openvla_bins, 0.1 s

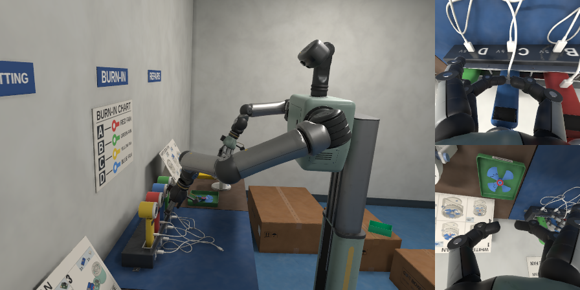R 13 83 1703, -49 86 10, 22 24 -95, 22, tips 0 -21 129, 23 102 129, 0 19 131, -23 102 129. L -221 303 1375, -45 82 35, -20 29 -94, 6, tips 0 14 129, 23 -78 145, 0 -10 131, -23 -78 145. Base. Camera 724, 5 -97 -23

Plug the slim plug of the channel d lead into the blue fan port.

128 128 128 128 128 128 45 128 128 128 128 128 128 128 128 128 128 128 128 128 128 128 128 128 128 0 128 128 128 128 128 128 128 128 128 128 128 128 128 128 128
